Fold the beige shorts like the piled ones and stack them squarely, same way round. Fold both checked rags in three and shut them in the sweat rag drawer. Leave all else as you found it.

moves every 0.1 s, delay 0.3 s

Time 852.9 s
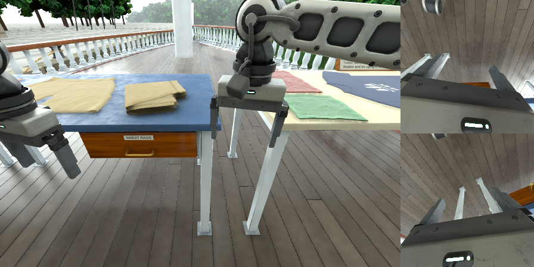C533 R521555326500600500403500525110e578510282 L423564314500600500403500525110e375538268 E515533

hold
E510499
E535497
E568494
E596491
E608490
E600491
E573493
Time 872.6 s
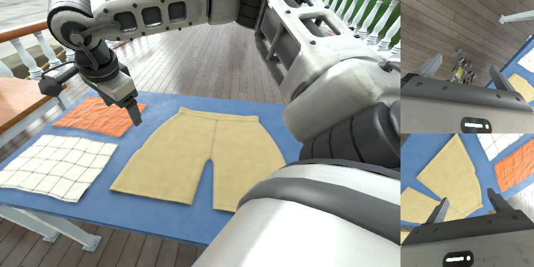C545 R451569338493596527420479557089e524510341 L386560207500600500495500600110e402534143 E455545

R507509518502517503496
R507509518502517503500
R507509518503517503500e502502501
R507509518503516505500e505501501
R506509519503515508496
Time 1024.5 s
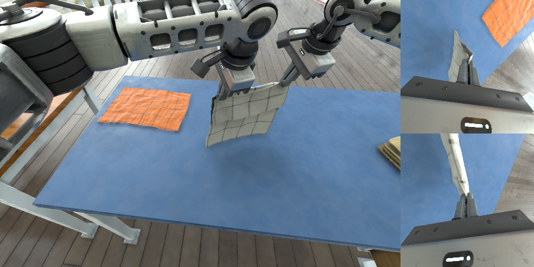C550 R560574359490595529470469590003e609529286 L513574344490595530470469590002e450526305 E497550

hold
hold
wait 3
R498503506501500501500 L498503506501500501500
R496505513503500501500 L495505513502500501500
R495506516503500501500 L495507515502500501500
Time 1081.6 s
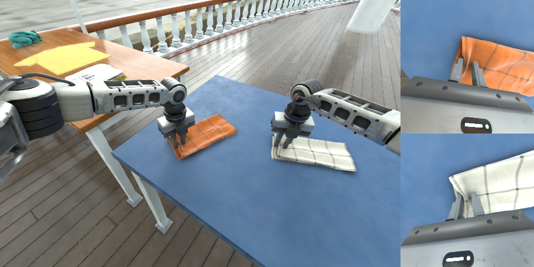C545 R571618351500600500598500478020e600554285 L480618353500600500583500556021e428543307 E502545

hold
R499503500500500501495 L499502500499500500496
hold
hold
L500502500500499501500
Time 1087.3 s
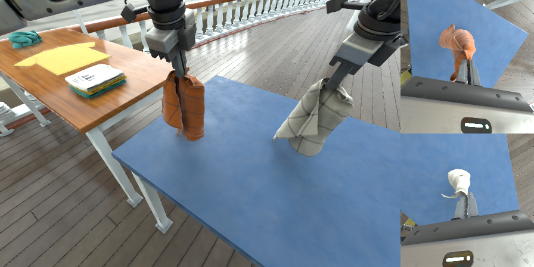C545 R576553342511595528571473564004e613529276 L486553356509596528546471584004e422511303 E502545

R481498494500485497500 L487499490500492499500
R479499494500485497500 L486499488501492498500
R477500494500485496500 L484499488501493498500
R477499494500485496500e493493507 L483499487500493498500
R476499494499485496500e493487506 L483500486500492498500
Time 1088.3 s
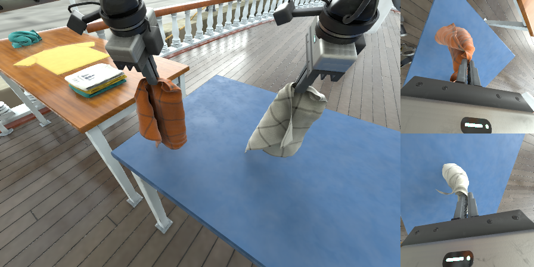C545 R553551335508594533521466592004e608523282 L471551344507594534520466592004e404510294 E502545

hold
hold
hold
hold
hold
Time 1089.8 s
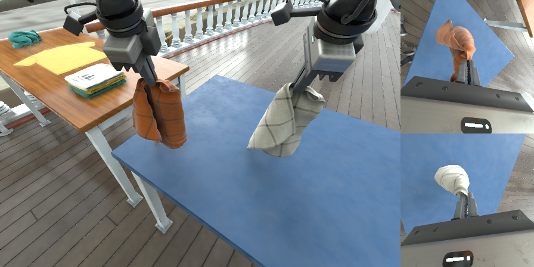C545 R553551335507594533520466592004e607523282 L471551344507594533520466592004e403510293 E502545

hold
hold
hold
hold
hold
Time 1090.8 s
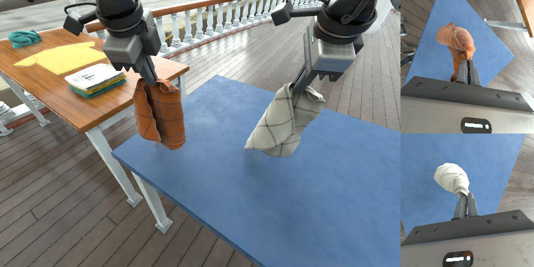C545 R553551335507594533520466592004e607523282 L471551344507594533520466592004e403510293 E502545

hold
hold
hold
hold
hold
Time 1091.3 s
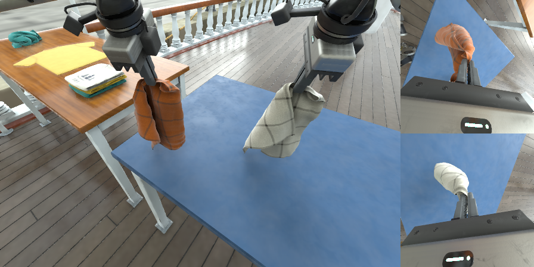C545 R553551335507594533520466592004e607523282 L471551344507594533520466592004e403510293 E502545

hold
hold
hold
hold
hold
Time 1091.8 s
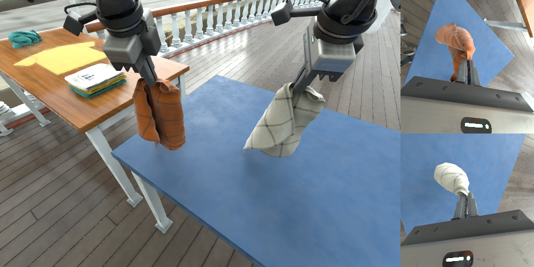C545 R553551335507594533520466592004e607523282 L471551344507594533520466592004e403510293 E502545

hold
hold
hold
hold
hold
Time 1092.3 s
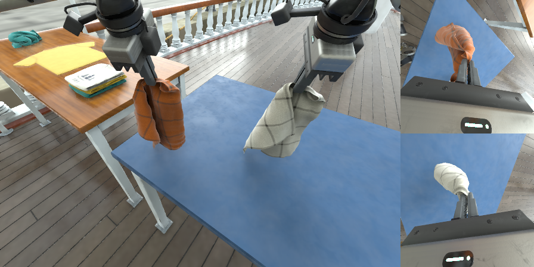C545 R553551335507594533520466592004e607523282 L471551344507594533520466592004e403510293 E502545

hold
hold
hold
hold
hold
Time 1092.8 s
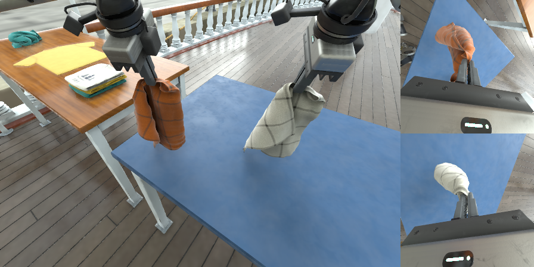C545 R553551335507594533520466592004e607523282 L471551344507594533520466592004e403510293 E502545

R511497483499496498500 L504496497499493499500
R522494466498493497500 L508492495498487497500
R526493460498492496500e525495468 L511490493499486496500
R525494461497492496500e523493466 L510491494499485496500
R523495462496492496500e521496466 L510493495498485496500
R524496463496492496500 L511494495498486496500
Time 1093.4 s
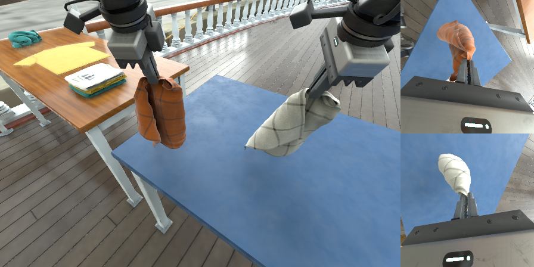C545 R559549326508594533513467593004e612523277 L473549342506594532508467594004e404509294 E502545

R524496464497492496500 L511494494498486496500
R523496465497492496500 L511494494498486497500
R522496466497492496500 L511495495498486497500
R522496467497492496500 L512496496498485496500
R522496468497492496500 L512496496499485496500
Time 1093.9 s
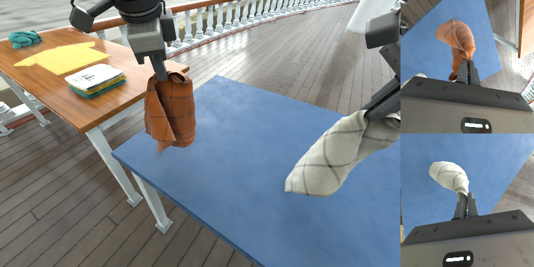C545 R572547306510595529496471596004e623523258 L479545339504595531479471593004e410506296 E502545

R521497470497492496500 L512496495499486496500
R521498471497492496500 L513497495498486496500
R520498472497493497500 L513497496498486496500e512493501
R517499477498494497500 L510498497499488497500
R513499483498495497500e499502475 L508498497499491498500e503498500
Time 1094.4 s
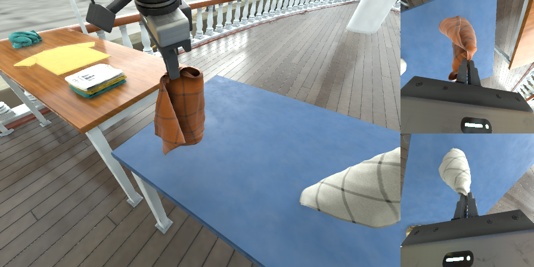C545 R584545288513596526479477595004e628526238 L485543336503596529453476585004e416503298 E502545

R510499486498496498500 L507499498499492498500e507498502
R511499484498495498500 L508499498499491498500e508497501
R516498480498493497500e494503467 L511499497499489497500e510496501
R519499477498493496500e492503460 L513498496498486496500
R519499476497492496500e487499456 L514499496498485496500
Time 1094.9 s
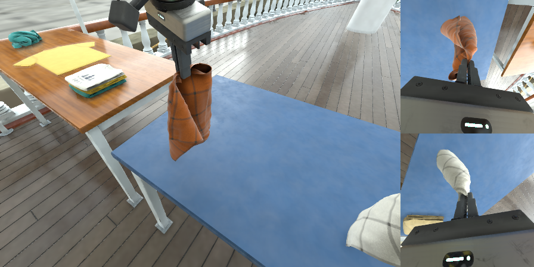C545 R592544277515596524468482593004e629529222 L491542335502596527436481574004e421500298 E502545

R519500477497492496500e484498455 L514499497498486496500
R519500479497492496500e482497460 L514499496498486496500
R519499480497492496500e482499464 L515499496499486496500
R519499480498492496500e480500467 L515500497499486496500
R519500481498492496500e480501471 L515500497498486496500
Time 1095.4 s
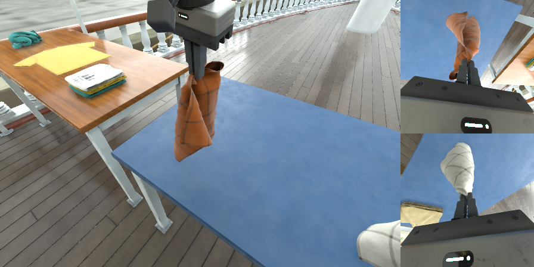C545 R602544264518596522454488588004e623529200 L498541333502597524418488556004e427498299 E502545

R518500482497492496500e480498474 L514500497498485496500
R518500483497492496500e479495476 L515500497498485497500
R518499484497492496500e483500480 L515500497498486497500
R519500485497493497500e488504487 L516500496499488496500
R519501486497496497500 L518502496499494496500
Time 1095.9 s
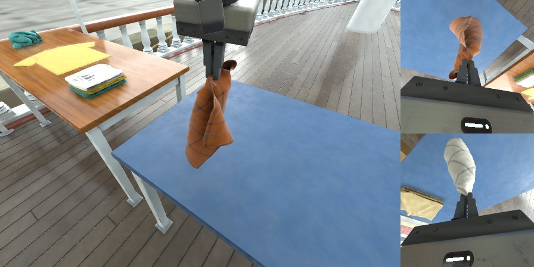C545 R613544254522595521440496580004e612529183 L506541331503598521405496531004e435497300 E502545

R518502486497499497500 L520505497499499496500
R518503486497501497500 L521508498499500496500
R516505488497501497500 L521510500500500496500
R513506490497500497500 L518510503500500496500
R509506493497500498500 L514510506499500496500
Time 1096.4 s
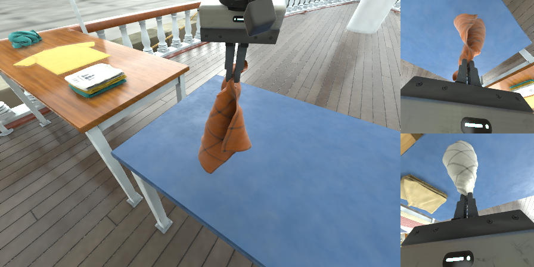C545 R623544245525595517434504575004e605530175 L516542329507598519402503518004e442497301 E502545

R507506497498501498500 L510509508
R507506501 L508509510500501498500
R507507503499500499500 L507509511500501498500
R508507505498500499500 L506509512500500498500
R510508508498500498500 L505509513500500498500
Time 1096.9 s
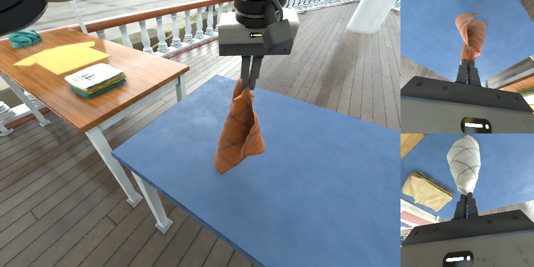C545 R629547242530595513436510576004e602531173 L524548332513598518402509519004e448502303 E502545

R511509511 L504509514500500498500
R512509513499500499500 L503509515500500498500
R513509514499500498500 L502509516500500498500e504506502
R513510516499500498500 L500509518500500498500e503505502
R514510517499500499500 L498509520500500498500
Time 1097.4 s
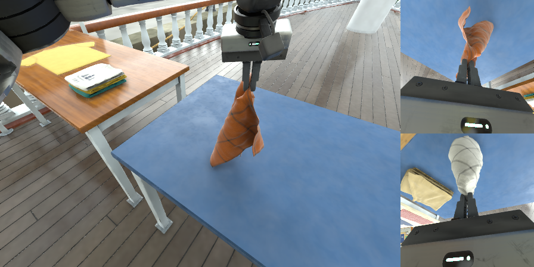C545 R634552246532594510436513576004e604530175 L527553339516597518403513519004e451506304 E502545

R515511519499501499500 L495509522499500498500
R513510517499501499500e513498516 L494508519500500498500
R506505509499500499500e507501508 L497504510
R501500502 L499500503
hold
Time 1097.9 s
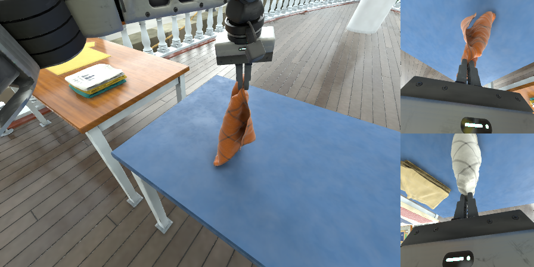C545 R642558255534594508437516576004e611528182 L526558350520597517403517520004e452511306 E502545

hold
hold
hold
L500500500499500500500
L500500500
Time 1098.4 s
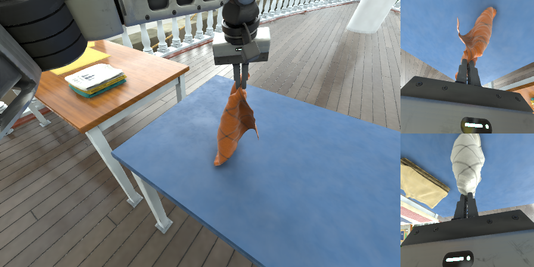C545 R643558257534594507437517576004e613528184 L526559351520596518403517520004e452512306 E502545

hold
hold
hold
hold
hold
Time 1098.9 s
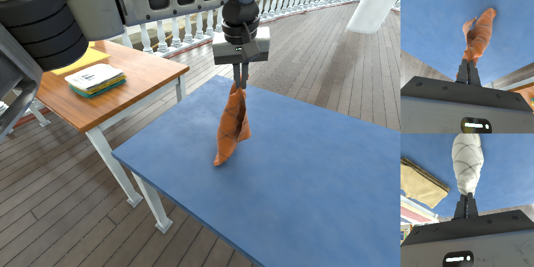C545 R643558257534594507437517576004e613528184 L526559351520596517403517520004e452512306 E502545

hold
hold
hold
hold
hold
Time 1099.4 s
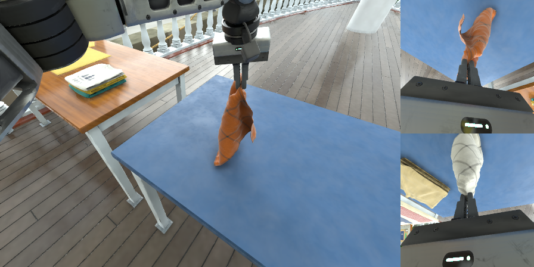C545 R643558257534594507437517576004e613528184 L526559351520596517403517520004e452512306 E502545

hold
hold
hold
hold
hold
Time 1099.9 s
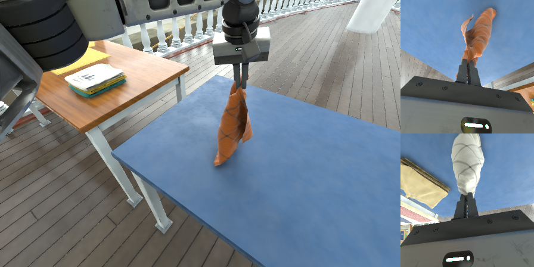C545 R643558257534594507437517576004e613528184 L526559351520596517403517520004e452512306 E502545

hold
hold
hold
hold
hold
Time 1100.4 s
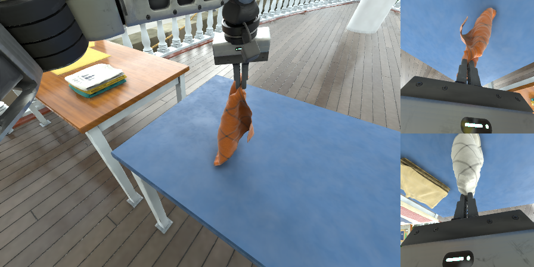C545 R643558257534594507437517576004e613528184 L526559351520596517403517520004e452512306 E502545

hold
hold
hold
hold
hold
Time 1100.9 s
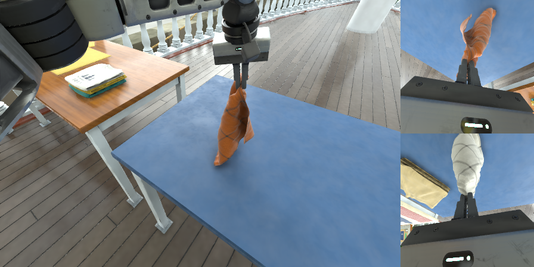C545 R643558257534594507437517576004e613528184 L526559351520596517403517520004e452512306 E502545

R497505505498500500500 L494505502499500498500
R493509511496500499500e507489510 L488509504498500497500
R491512514495501499500e509486514 L484512506497500496500
R490513514496501500500e510491517 L484513505497500496500
R490514514496501500500e511495519 L483514504498501497500
R489515515495501499500 L482515504498501497500
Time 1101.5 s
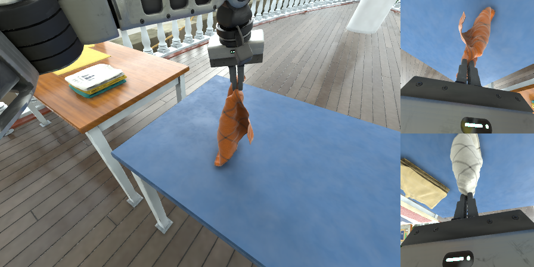C545 R641561259535594504437520575004e614526187 L523561352522596515404519520004e449514307 E502545

R487516516495500500500 L480517505497500497500
R485518517496500501500 L478517505497500497500
R484519518496501501500 L476519504497501498500
R483520520495501501490 L475520505496501498500
R483522520495501502500 L474522505496500498500e480511497
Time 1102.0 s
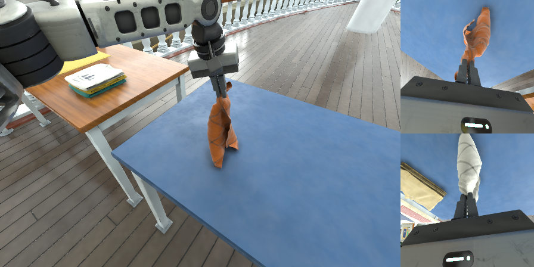C545 R635568267535593496439527574004e621522198 L513569355529595511405526519004e438520308 E502545

R482523520495501502500 L473523505497500498500
R482522519496501501500 L474522504497501497500
R483522519496501501500 L475522504497501498500
R484522518496501502500 L476522504497500499500
R485523518497500503500 L477523504497500500500
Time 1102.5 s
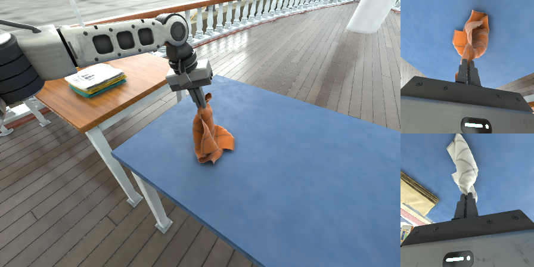C545 R626580278532594486439532573003e627526216 L499580357533594505407531518004e427527307 E502545

R485523517498500503500 L477524504497501500500
R485524517498501503500 L477524504497501500500
R485524517497501503500 L479523504498500501500
R486523516497500503500 L480523504498500501500
R488521514498500503500e496508523 L481522503497500501500e500508499
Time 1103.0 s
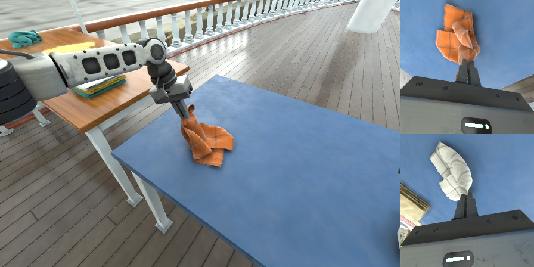C545 R617593288529594480439534571003e629532233 L486593360534594499408534518004e421535305 E502545

R489519513498500502500 L482519503497500500500e500506499
R490517512499500501500 L485517503
R490516511 L486516503
R491514510 L487514502
R493514508 L488514502
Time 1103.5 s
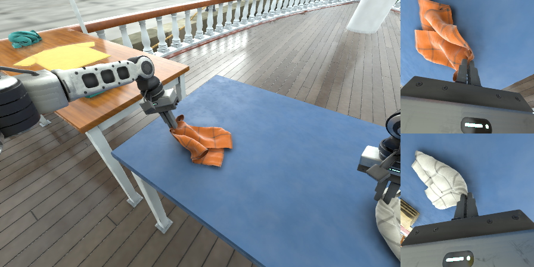C545 R610605296523594475438535570003e627538246 L475605362533594494407534517004e419541304 E502545

R494513507 L490512502
R494511506 L492511501
R496506504 L496506501
L499502500
hold
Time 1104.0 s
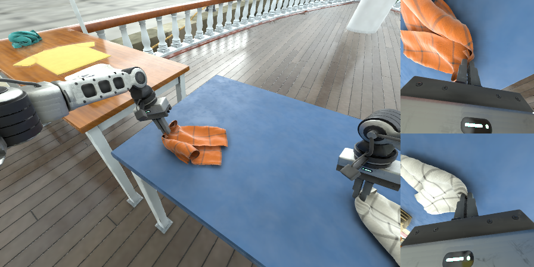C545 R605613301523594474438534570003e624543254 L468613363534594493408534517004e418545303 E502545

hold
hold
R499501501505500506500 L499501501501500508500
R499501502511500510510 L497501501503500515510
R500501501510500508506 L499499500503500513506
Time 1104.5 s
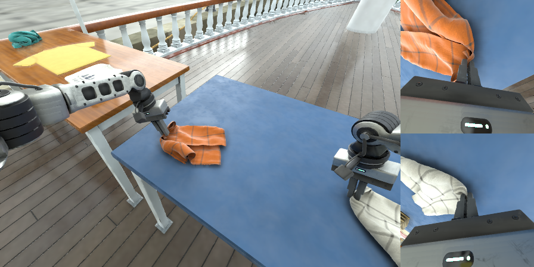C545 R604615303523594475438534570003e624543255 L467615363533594494407534517004e418546303 E502545

R499500501506500505508 L499500500501500507506
R499500501504500504500 L499501501501500505500
R500500500504500504510 L499501501501500505510
R500501500504500504500 L500500500501500505500
R500501501504500503503 L499500500501500505503
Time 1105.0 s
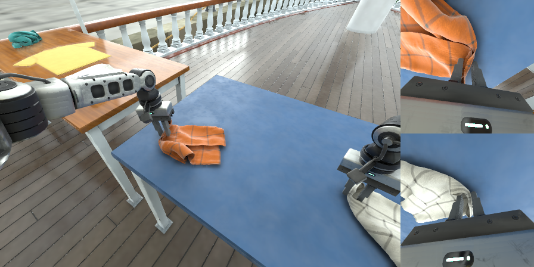C545 R604615303511599488435517574020e626541247 L466615363516599497403516518020e422543305 E502545

R497501502504500503500 L498501500501500505500
R496502504504500504503 L495502501501500506503
R495502506504500504500 L491502502501500506500
R493502508504500504500 L489502502501500505500
R491501509 L487501502500500503500
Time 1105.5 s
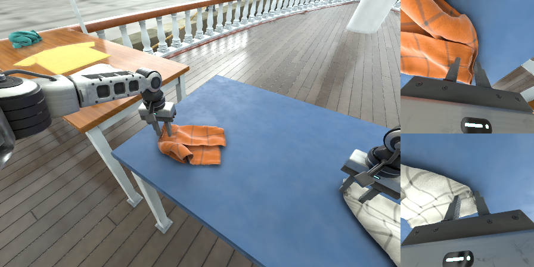C545 R603616304504600496434506575036e628539243 L465616363506600499402506518036e424542306 E502545

R491501510 L486501502e496496499
R490500512 L485501503
R490500512 L486500503
R492500510 L488500502
R493498508 L490498501
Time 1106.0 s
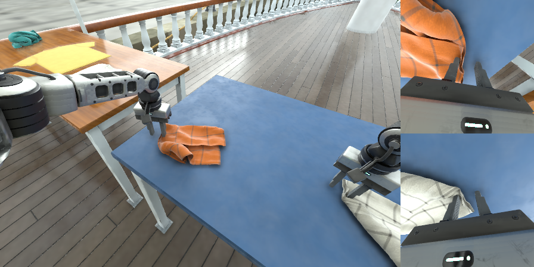C545 R599617309500600500434500575036e627540245 L458617365500600499402500518036e424541306 E502545

R495490505 L492490501
R497481503 L495481501
R499472502 L498471501
R499467501 L499466501
R500467499 L501467500
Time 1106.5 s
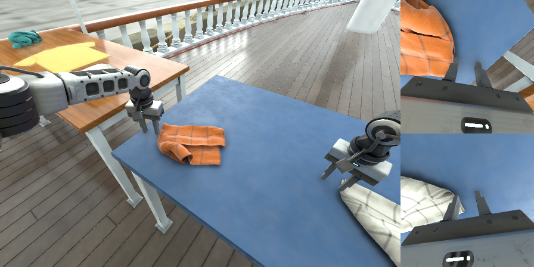C545 R595614313500600500434500575036e626542250 L453614366500600499402500518036e420540305 E502545

R502471497 L504471499
R505473495e501496496 L508473499e501484500
R508474492e504491488 L511474498
R510475489 L514475497
R510477488 L515477497
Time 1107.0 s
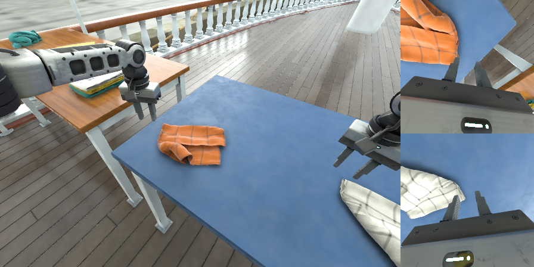C545 R595597313500600500434500575036e627538248 L453597366500600499402500518036e417532304 E502545

R506486492 L510486498
L504495500
R500500501
hold
R498500501500501500500 L501501498500501500500
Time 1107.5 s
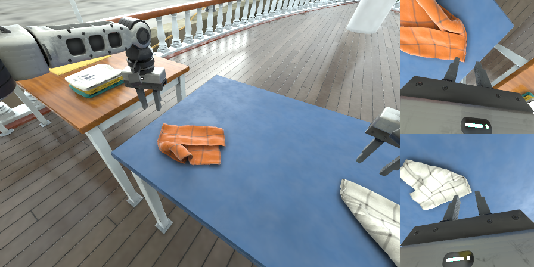C545 R599586308500600500434500575036e628534242 L459586364500600499402500518036e420525305 E502545

R487500506500505500500 L505501489500507500500
R475500512500508500500 L509501480500513500500
R470500513500509500500 L511501477501516500500
R470500513500510500500 L512502476500516500500
R470500512501510500500 L513502477500516500500
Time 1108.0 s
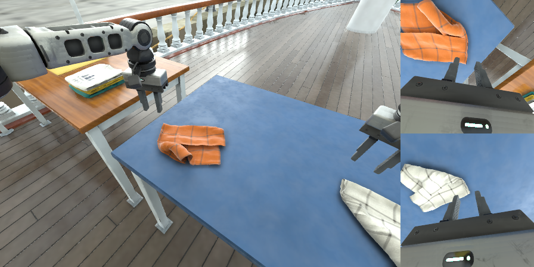C545 R595586310500600500438500578036e628535244 L461586361500600499403500525036e419525304 E502545

R470501512500510500500 L512502478500516500500
R470501511500510500500 L512503479500516500500e496498498
R471500510500510500500 L512504481499516500500e499496499
R471500510500510500500 L512504482499516500500e500500500
R471501510500510500500 L512503483500515500500e500501500
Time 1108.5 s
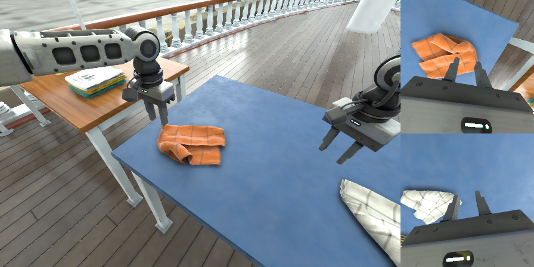C545 R579586317500600500453500588036e623538259 L468587348500600501415499553036e413525302 E502545

R471501509501510500500e486501522 L512505484500514500500
R471502508501510500500 L513506485500513500500
R471505507500510500500 L512507485500513500500
R470508507500510500500 L512508486500513500500
R471510507500511501500 L512509486499512500500
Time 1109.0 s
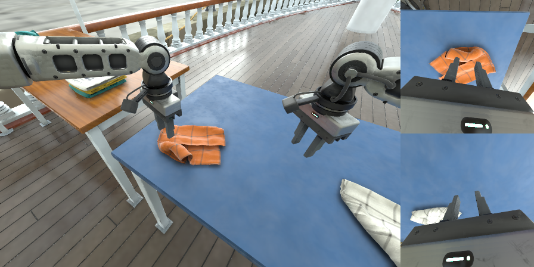C545 R563587322501600500471500596036e616541272 L475590339499600500434499575036e413525302 E502545

R471511506500511501500 L512510487499512500500
R471512505500510500500 L511512488500513500500
R471513504500510500500 L511513489500513500500
R471514504501510500500 L512513489500512499500
R473514503501509500500 L511512491500511499500
